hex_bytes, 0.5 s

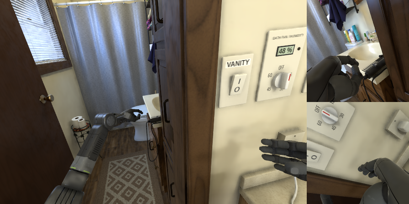R 205 198 194, -92 4 40, 39 38 84, 96, tips 15 -12 123, 21 106 124, 4 106 125, -13 107 122, -28 104 102. L -126 378 681, 43 83 36, -16 46 -87, 0, tips 33 -78 94, 28 -109 121, 6 -40 64, -10 -38 59, -22 -38 54. Camera 1290, -4 36 93, 99 10 0

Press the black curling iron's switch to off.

80080080080080080000080080080080080080080080080080080080080080080078F8DC6F7800800800FFF800800800800800800800800800800800800800800800
